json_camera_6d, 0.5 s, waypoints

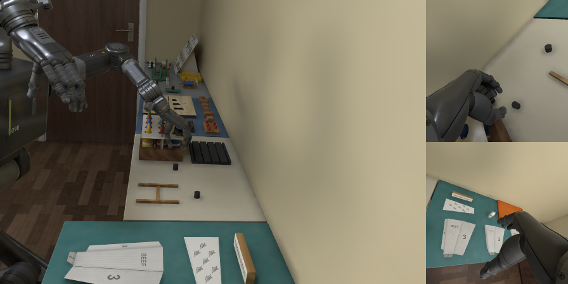R -313 -88 784, -10 92 38, 94 21 -26, 96, tips 15 -12 123, 21 106 124, 4 106 125, -13 107 122, -28 104 102. L -136 12 1478, -5 93 38, -99 -8 6, 29, tips 15 -25 124, 24 -69 125, 6 -69 125, -10 -40 66, -21 -39 60. Base. Camera 680, 10 -92 -38
{"right": {"position": [-0.313, -0.088, 0.784], "rotation": [0.320, -0.331, 0.888, 0.942, 0.209, -0.262], "gripper": 0.096, "thumb": [0.015, -0.012, 0.123], "index": [0.021, 0.106, 0.124], "middle": [0.004, 0.106, 0.125], "ring": [-0.013, 0.107, 0.122], "little": [-0.028, 0.104, 0.102]}, "left": {"position": [-0.136, 0.012, 1.478], "rotation": [-0.090, 0.370, -0.925, -0.994, -0.084, 0.064], "gripper": 0.029, "thumb": [0.015, -0.025, 0.124], "index": [0.024, -0.069, 0.125], "middle": [0.006, -0.069, 0.125], "ring": [-0.010, -0.040, 0.066], "little": [-0.021, -0.039, 0.060]}, "base": [0.000, 0.000, 0.000]}

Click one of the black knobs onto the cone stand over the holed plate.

{"right": {"position": [-0.313, -0.088, 0.785], "rotation": [0.320, -0.331, 0.888, 0.942, 0.209, -0.261], "gripper": 0.096, "thumb": [0.015, -0.012, 0.123], "index": [0.021, 0.106, 0.124], "middle": [0.004, 0.106, 0.125], "ring": [-0.013, 0.107, 0.122], "little": [-0.028, 0.104, 0.102]}, "left": {"position": [-0.142, 0.087, 1.503], "rotation": [-0.091, 0.369, -0.925, -0.995, -0.077, 0.067], "gripper": 0.029, "thumb": [0.015, -0.025, 0.124], "index": [0.024, -0.069, 0.125], "middle": [0.006, -0.068, 0.125], "ring": [-0.010, -0.040, 0.065], "little": [-0.021, -0.040, 0.059]}, "base": [0.000, 0.000, 0.000]}
